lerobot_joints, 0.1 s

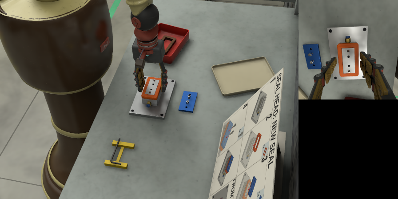R joints 12 9 64 94 2 13 -114, 419 -82 914, 0 1 -100, -98 -17 0, 64. Torso joints 408. Camera 929 -1018 1945, -34 61 -72, 91 42 -8
{"j1.pos": 12.3, "j2.pos": 8.9, "j3.pos": 63.8, "j4.pos": 94.4, "j5.pos": 1.8, "j6.pos": 12.7, "j7.pos": -114.1, "grip.pos": 48, "t1.pos": 408.1}

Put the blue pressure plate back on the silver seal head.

{"j1.pos": 12.2, "j2.pos": 8.4, "j3.pos": 63.5, "j4.pos": 94.8, "j5.pos": 1.7, "j6.pos": 13.1, "j7.pos": -113.9, "grip.pos": 48, "t1.pos": 408.1}
